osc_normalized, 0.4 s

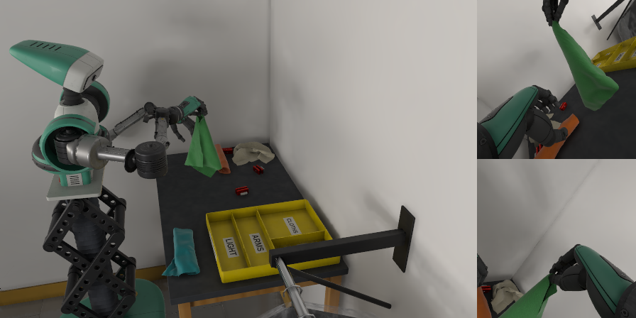R 475 110 372, 56 50 -66, 51 43 75, 0, tips 15 41 125, 22 54 126, 4 52 126, -13 47 122, -27 49 110. L 429 287 184, 43 -26 -87, -75 43 -50, 44, tips 15 -17 124, 21 -76 125, 4 -77 125, -13 -78 122, -27 -79 109. Base. Camera 319 -1632 1069, 16 87 -47, 98 -19 -3

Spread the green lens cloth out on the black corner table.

[-0.124, 0.036, 0.000, -0.026, 0.028, -0.357, 1.00, 0.000, 0.000, 0.000, 0.000, 0.000, 0.000, 0.000, 0.000, 0.000, 0.000, 0.000, 0.000, 0.000, 0.000, 0.000, 0.000, 0.000, 0.000, 0.000, 0.000, 0.000, 0.07, 0.000, 0.000, 0.000, 0.000, 0.000, 0.000, 0.000, 0.000, 0.000, 0.000, 0.000, 0.000, 0.000, 0.000, 0.000, 0.000, 0.000, 0.000]
